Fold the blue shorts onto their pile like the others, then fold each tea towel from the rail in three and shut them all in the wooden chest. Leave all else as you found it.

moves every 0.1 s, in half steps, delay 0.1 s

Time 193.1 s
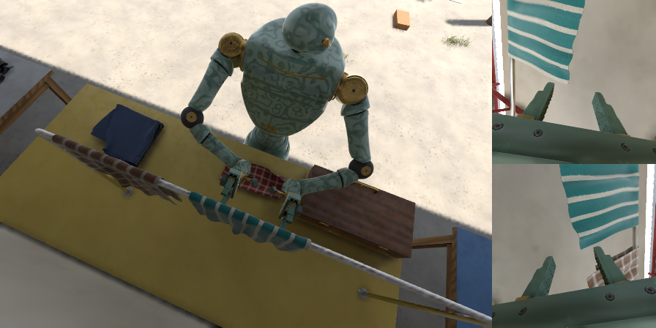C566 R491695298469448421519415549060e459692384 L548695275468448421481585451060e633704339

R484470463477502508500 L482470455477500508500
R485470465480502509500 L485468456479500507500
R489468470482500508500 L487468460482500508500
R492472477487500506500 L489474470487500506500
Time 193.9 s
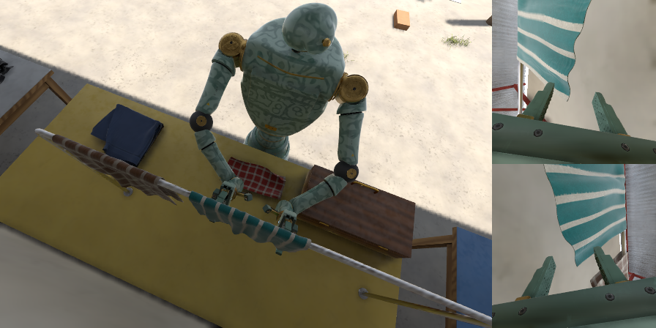C566 R487686287474429434526429566060e469689377 L543686262474429434474570434060e616702334

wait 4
R499500503
hold
hold
R500500500
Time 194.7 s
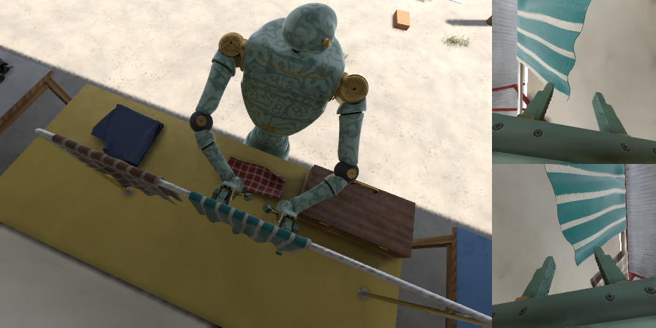C566 R486686287474430434526429565060e469689377 L543686262474429434474571434060e616702334

hold
R500494500 L500492500
R500482500 L500480500
R497474499 L500470500
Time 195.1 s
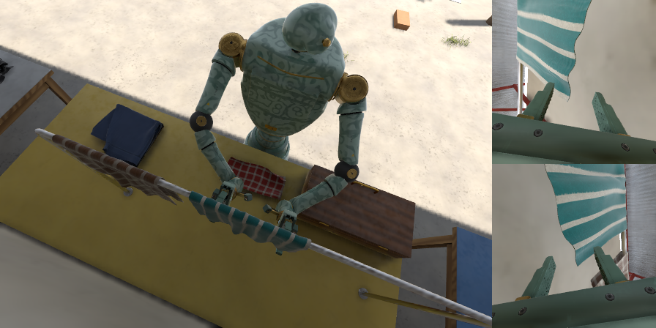C566 R486685287474429434526429565060e469689377 L543685262474429434474571434060e616702334

R497472499 L500468500
R497472499 L502468499
R499472498 L502468499
R499478498 L500474500e507484490
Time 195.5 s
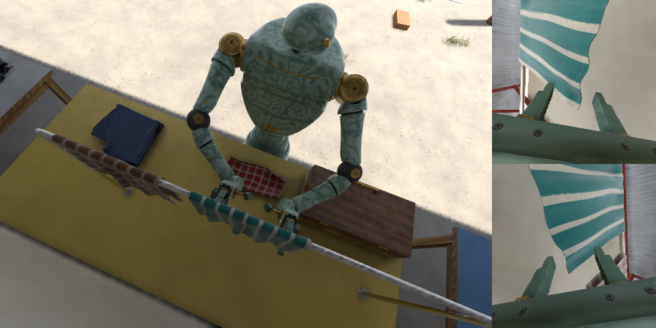C566 R486680286474430434526429565060e466686377 L543679261474429434474571434060e618700333

hold
hold
hold
L501498502
R501498502500500500490 L501498502500500500490
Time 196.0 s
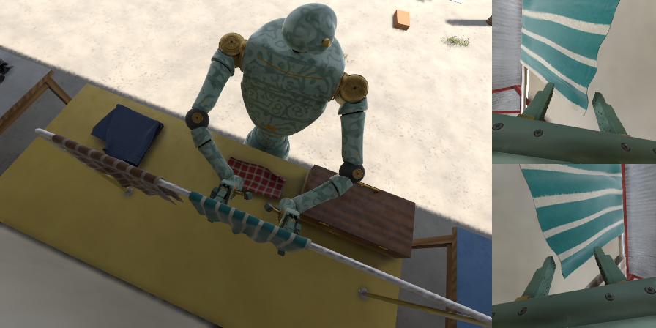C566 R486678286474430434526429565060e466685377 L543677261474429434474571434060e619698331

Re503494497
hold
hold
hold
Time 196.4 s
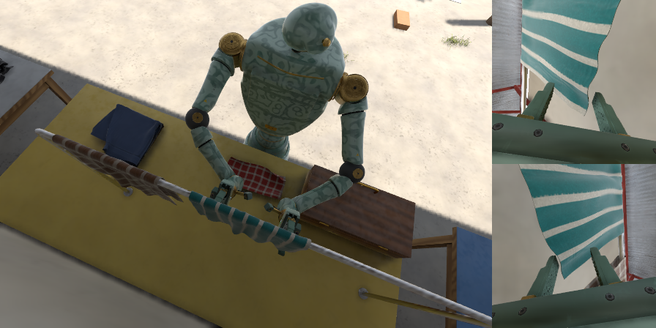C566 R486678286474430434526429565050e466684376 L543676261474429434474571434060e619698332

hold
hold
hold
R500500500500500500490 L501498502500500500490
hold
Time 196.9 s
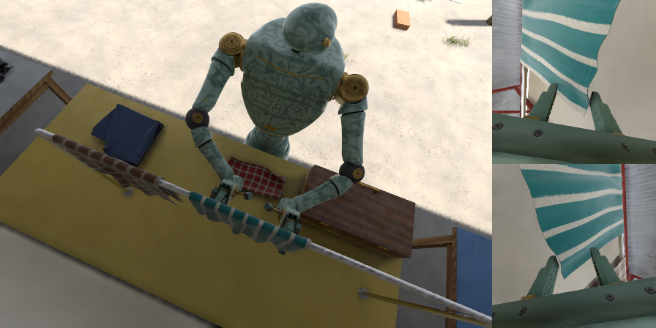C566 R486678286474430434526429565050e466684376 L543677261474429434474571434050e619698332

hold
hold
R501498502500500500490 L500500500500500500490
hold
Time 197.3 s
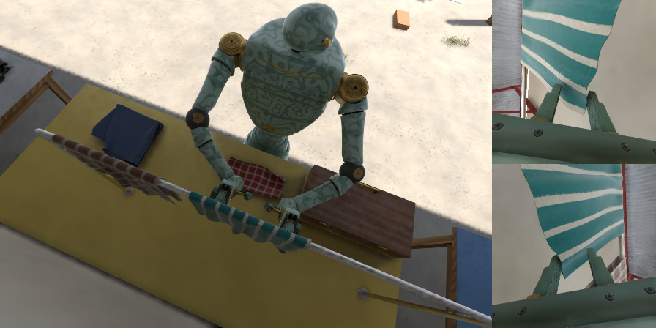C566 R486678286474430434526429565040e466684376 L543677261474429434474571434040e619698332

L501498502500500500497
L501498502500500500490
R499498503498500501490
L501498502500500500497
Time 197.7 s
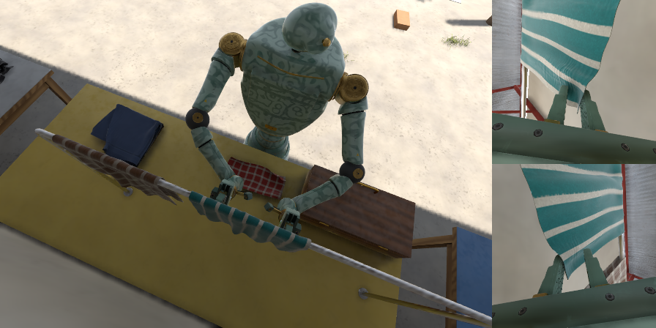C566 R486678286474430434526429565030e466684376 L543677261474429434474571435020e619698332

hold
hold
L500500500
R501500502500500500490 L500500500500500500492
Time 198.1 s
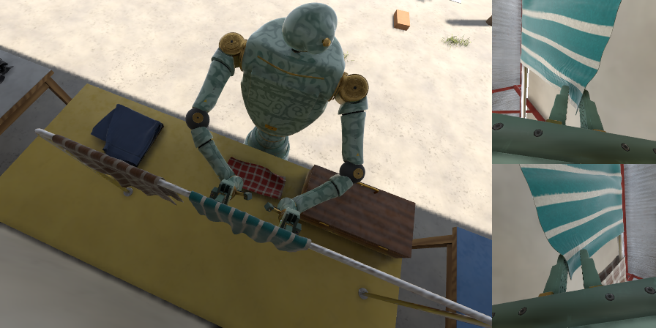C566 R486678286474429435526430566020e466684376 L543676261474430434474571435017e619698332

hold
hold
R500498500500500500497
hold
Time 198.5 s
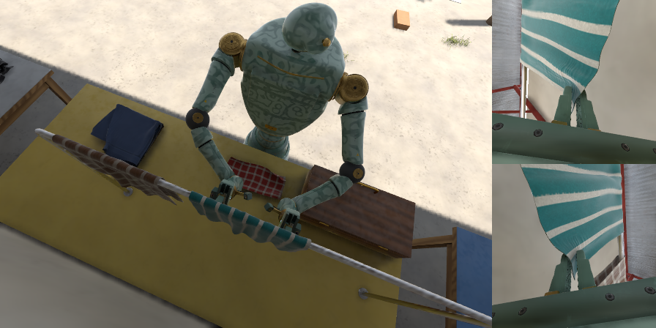C566 R486678286474429434526430566010e466684376 L543677261474430434474571435009e619698332

R501498502500500500505
hold
hold
hold
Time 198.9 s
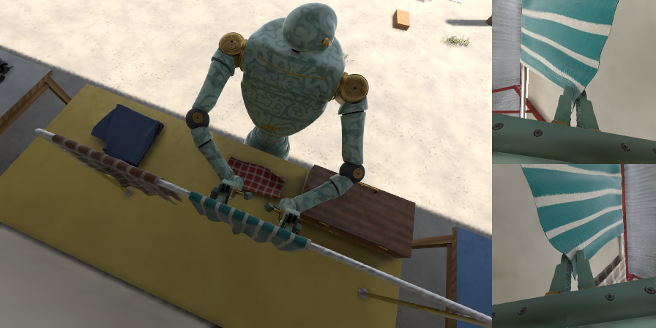C566 R486678286474429434526429566010e466684376 L543677261474430434474571435009e619698332

R500500500500500500495 L501498502498500501495
R500500500500500500495 L501498502498500501495
L499498503500500500500
R501498502
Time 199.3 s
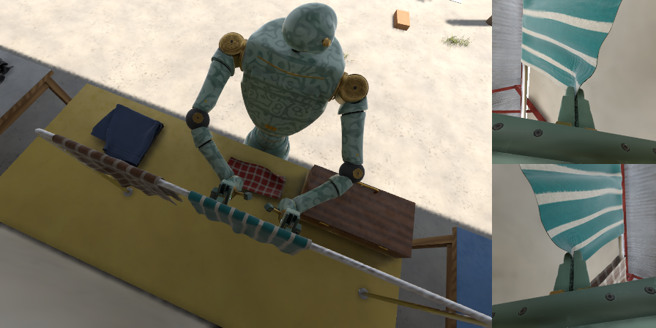C566 R486678286474429434526429566002e466684376 L543677261474429434474570434002e619698332

hold
hold
L500500500
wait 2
L501498502
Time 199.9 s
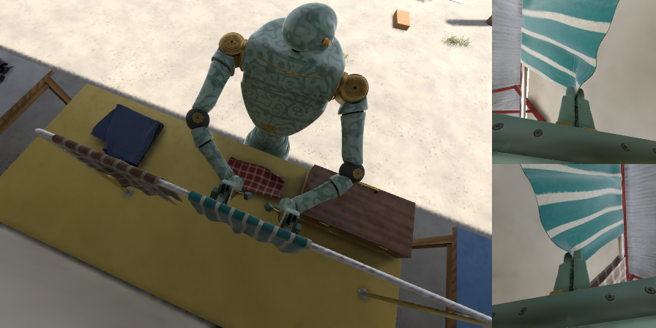C566 R486678286474429434526429566002e466684376 L543677261474429434474571434002e619698332

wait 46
R503490507502500499500 L504492509502500499500
R505480517504500498500 L510482517
R506468528505500498500 L517470528505500498500
R509458535505500498500 L518460536507500497500
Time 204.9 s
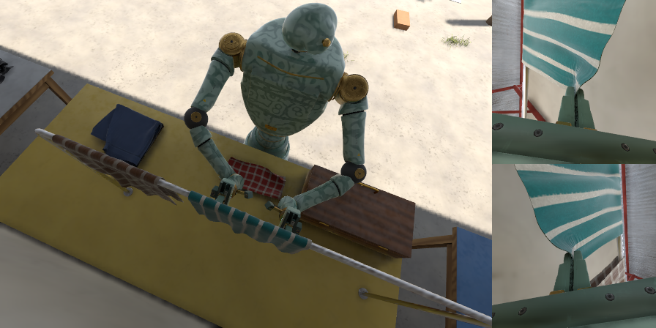C566 R486676287473430433526428565002e464683377 L544675263474430433474572435002e621697332

R512448543507500497500 L521450543507500497500
R514440546509500496500e458458514 L523444547507500497500
R514436546509500496500 L520440546509500496500
R515434544510500498500 L519436544511500495500e544470500
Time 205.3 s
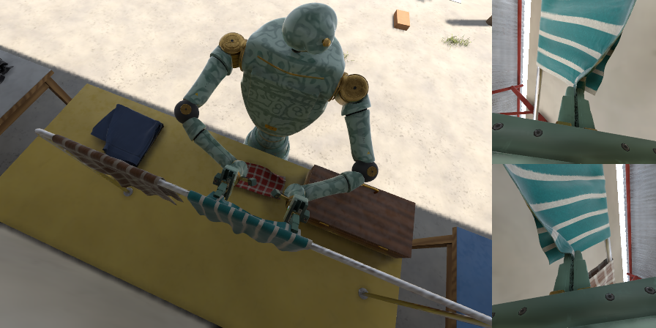C566 R488666295472435429524424560002e455677380 L548666271472435430476576439002e632694332

R516434541514500496500 L519436542514500496500e539466498
R516434541515500494500 L518436540515500495500e532466499
R516434541516500493500 L517432538517500495500e528466499
R515434539518500492500 L516432537518500492500e518464496
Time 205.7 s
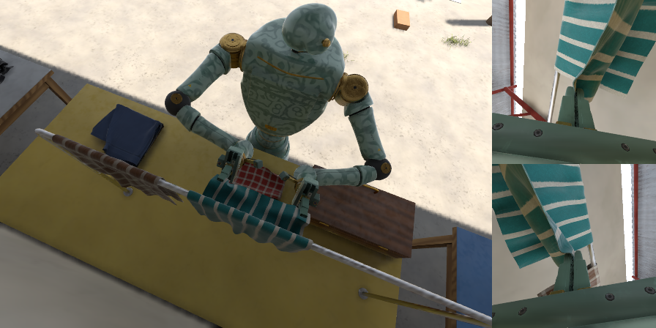C566 R492653304469444423521417552002e449668383 L552653280470443423479582447002e640688332

R513432534519500494500 L512430532518500492500e512462492
R510430526519500494500 L510430526519500494500e501458488
R508428518520500491500 L508428518523500492500
R506430515522500490500 L506428515525500491500
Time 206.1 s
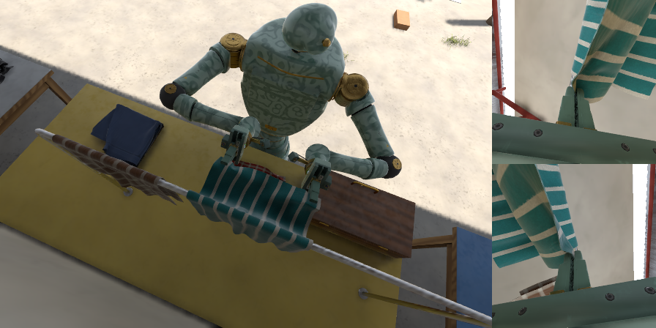C566 R494639311467456416517410540002e446661385 L555639287467456417483590459002e643680331

R506434513522500490500e505456498 L505434511525500491500
R504442509520498491500e507460497 L501444508520500491500
R502454505515500494500e507468497 L500456504515500494500
R501470502511500495500 L500470500512500497500
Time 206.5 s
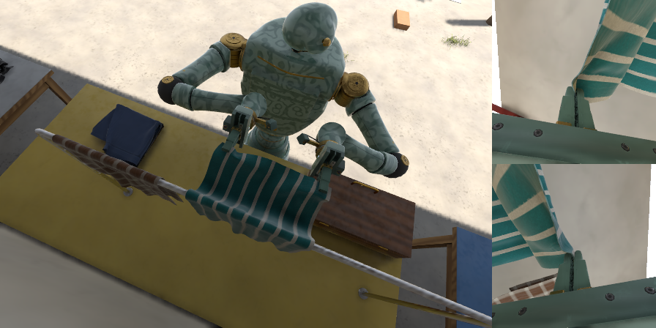C566 R495625313465472411510404526002e448653384 L556625289464472411490596474002e641670328

R500482500 L500482500
L501494502502500499500
hold
L500500500
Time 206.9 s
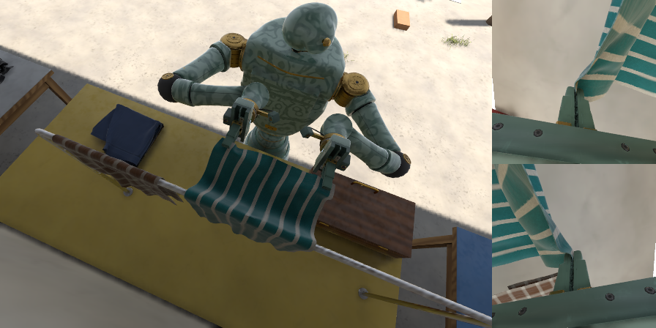C566 R495621313464478409508403521002e448650384 L556621289464477410491597479002e639666327

hold
hold
hold
hold
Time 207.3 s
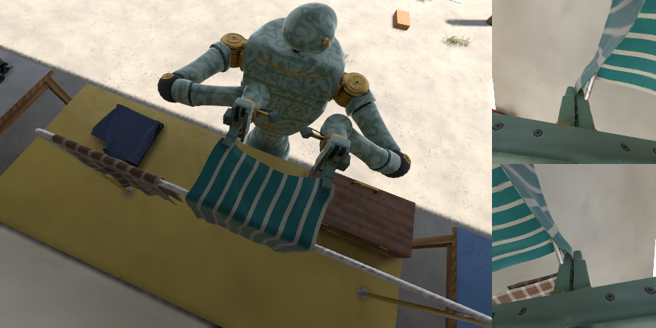C566 R495621313464477410508403521002e448650384 L556621289464477410492597479002e639666327

B495500500
B483500500
B469500500
L506492513500500500500 B455500501
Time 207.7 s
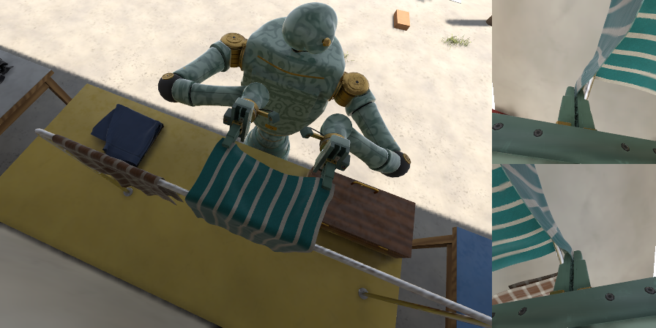C566 R496622314464478409508402521002e449650386 L556622290464478409492597479002e640666329

B445500501
B440501501
B439501500
L500500500 B443500500
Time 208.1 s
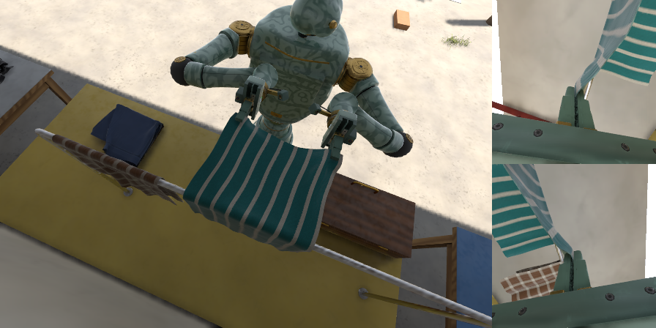C566 R503621332464477409508403521002e457650406 L564621308464478409492597479002e648666349

B450500501
B462500501
B477500500
hold
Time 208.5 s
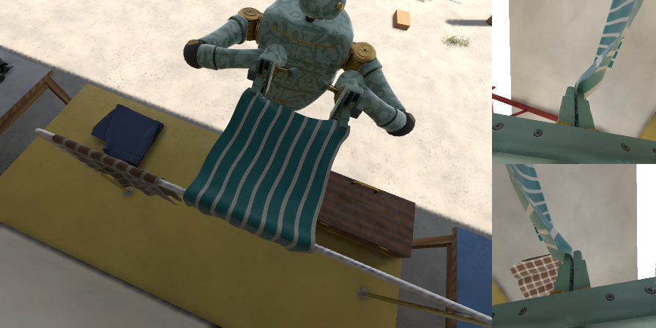C566 R513621356464477409508403522002e465650425 L573620332464477409492597479002e656666369

hold
hold
R501498502501500502500
hold
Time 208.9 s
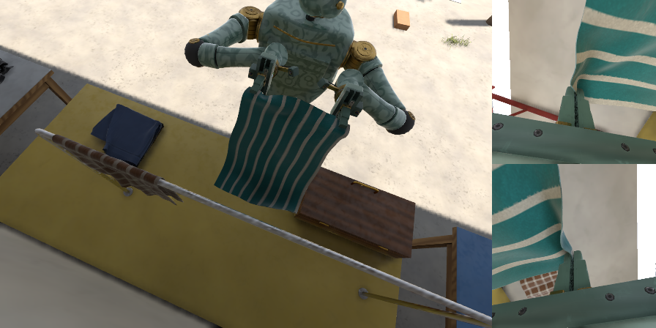C566 R512622356464478409508403521002e466650427 L573621332464478409492598479002e656666371

hold
hold
hold
hold
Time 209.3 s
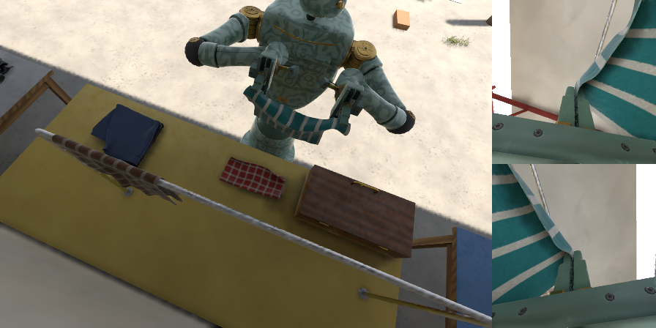C566 R513621357464478409509403521002e466650427 L573621333464478409492597479002e656666371

hold
hold
hold
hold
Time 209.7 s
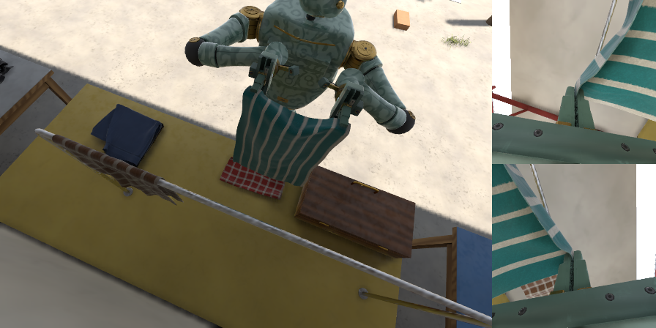C566 R513621357464477409509403521002e466650427 L573621333464478409492597479002e656666371

hold
hold
hold
hold
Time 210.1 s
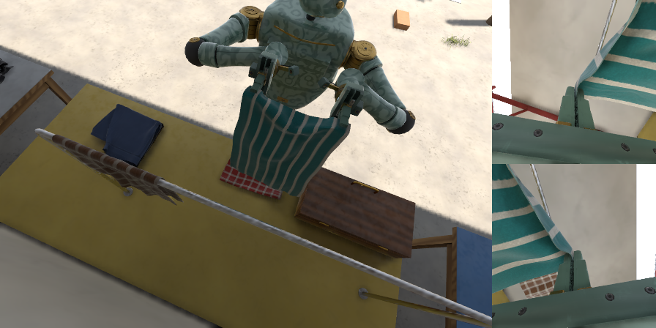C566 R513621357464477409509403521002e466650427 L573621333464478409492597479002e656666371

hold
hold
hold
hold
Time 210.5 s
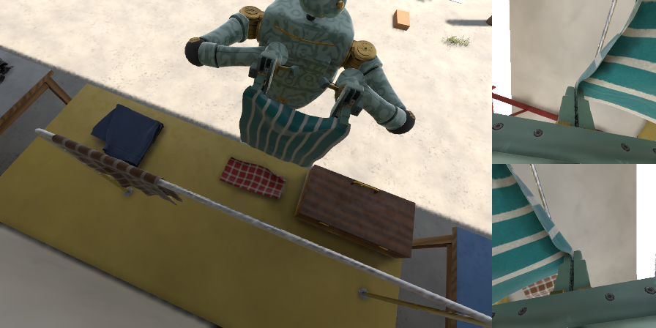C566 R513621357464477409509403521002e466650427 L573621333464478409492597479002e656666371

hold
hold
hold
hold
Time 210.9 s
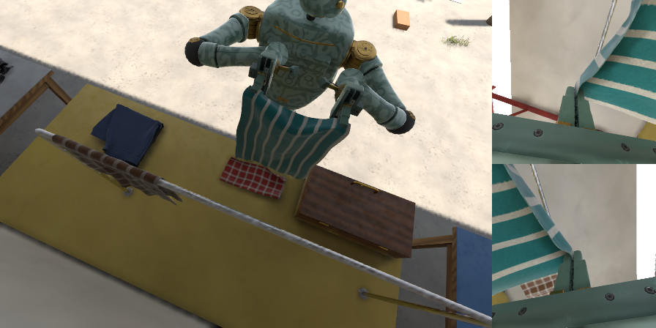C566 R513621357464477409509403521002e466650427 L573621333464478409492597479002e656666371

hold
hold
hold
hold
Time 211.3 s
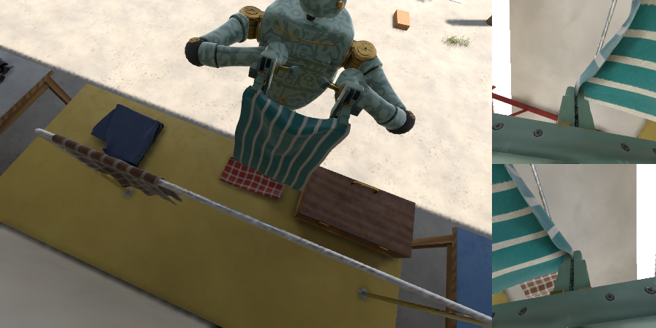C566 R513621357464477409509403521002e466650427 L573621333464478409492597479002e656666371

hold
hold
hold
hold
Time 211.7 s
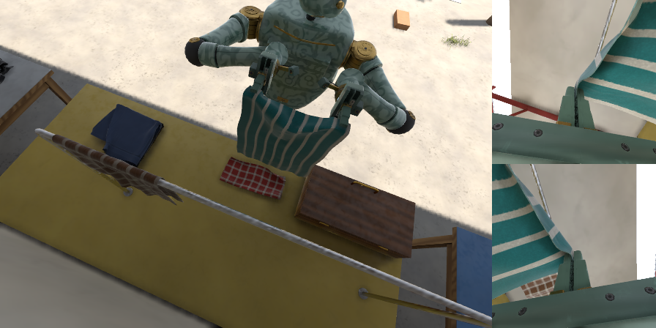C566 R513621357464477409509403521002e466650427 L573621333464478409492597479002e656666371

hold
hold
hold
hold
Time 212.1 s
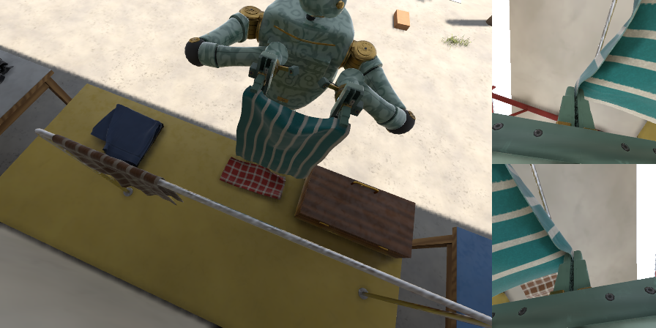C566 R513621357464477409509403521002e466650427 L573621333464478409492597479002e656666371

hold
hold
hold
hold
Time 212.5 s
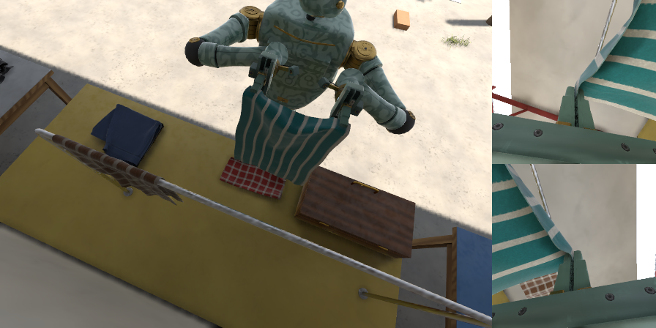C566 R513621357464477409509403521002e466650427 L573621333464478409492597479002e656666371

hold
hold
hold
hold
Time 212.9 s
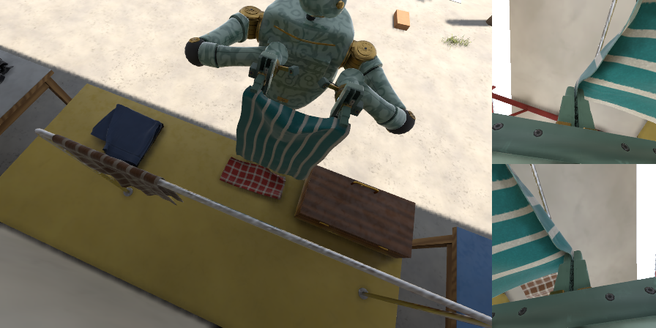C566 R513621357464477409509403521002e466650427 L573621333464478409492597479002e656666371

hold
hold
hold
hold
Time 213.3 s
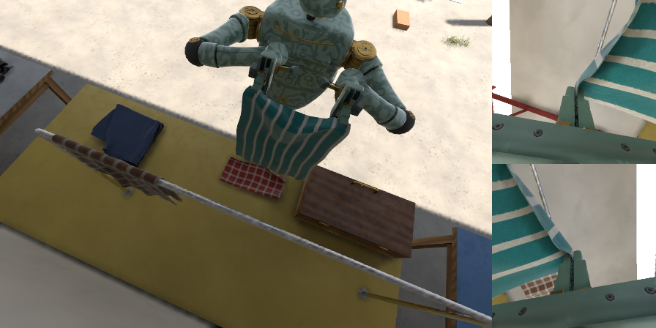C566 R513621357464477409509403521002e466650427 L573621333464478409492597479002e656666371

hold
hold
hold
hold
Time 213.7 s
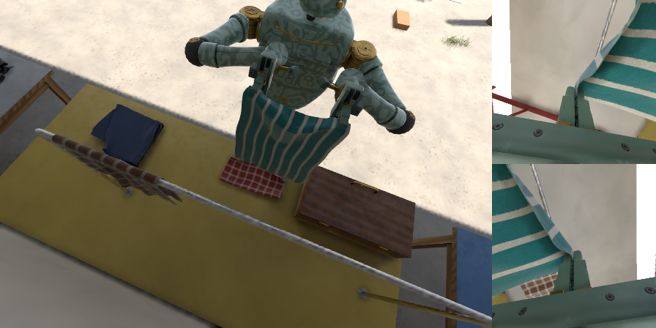C566 R513621357464477409509403521002e466650427 L573621333464478409492597479002e656666371

hold
hold
hold
hold
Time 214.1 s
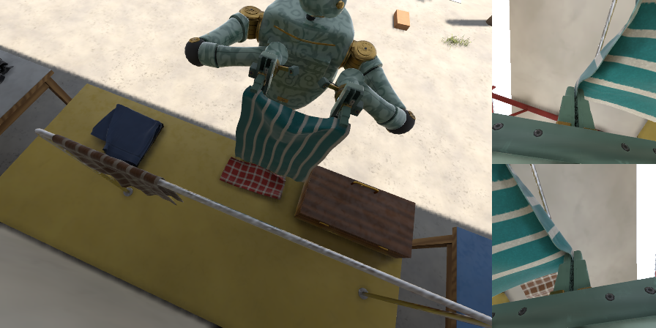C566 R513621357464477409509403521002e466650427 L573621333464478409492597479002e656666371

hold
B501498500
B503491500
B507481500
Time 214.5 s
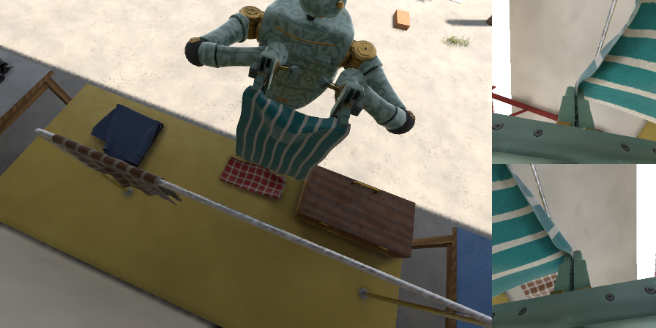C566 R513621357464477409509403521002e465650427 L573621333464478409492597479002e656666371

B511471500
B515462500
B518454500
B520447500
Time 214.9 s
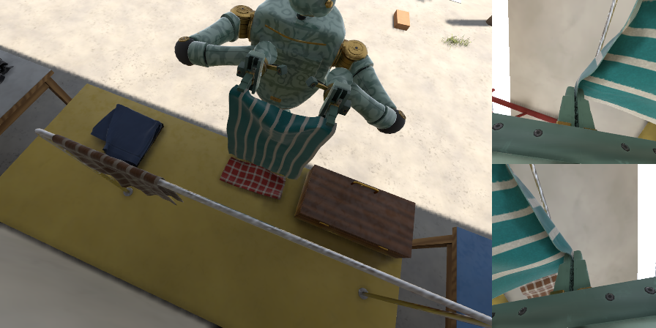C566 R501621357464477409509403521002e454650427 L562621333464478409492597479002e645666371

B522442500
B524437500
B525435500
B525434500
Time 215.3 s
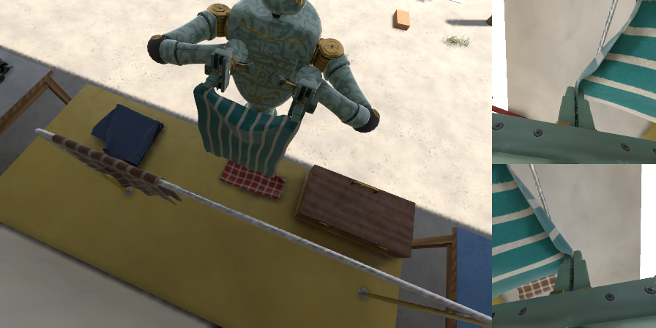C566 R476621357464477409509403521002e428650427 L536621333464477409492597479002e619666371

B525435501
B524438501
B523442500
B521447500
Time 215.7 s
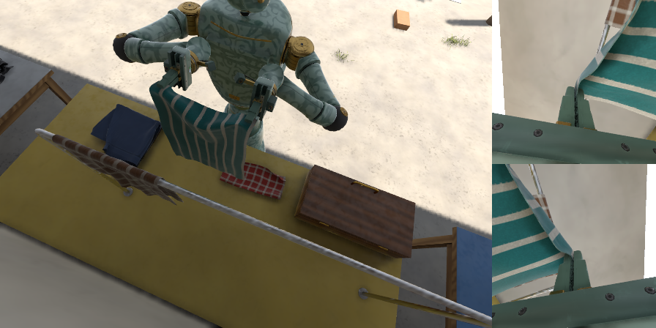C566 R446621357464478409508403521002e400650427 L507621333464478409492597479002e590666371

B518454500
B514461500
B511471500
B507481500
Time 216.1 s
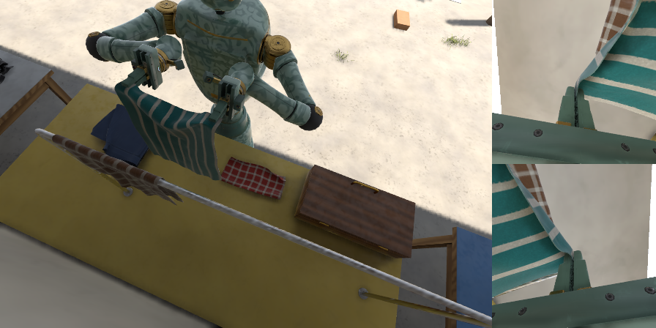C566 R425621357465478409508403521002e378650427 L485621333464478409492597479002e569666371

B504491500
hold
hold
hold
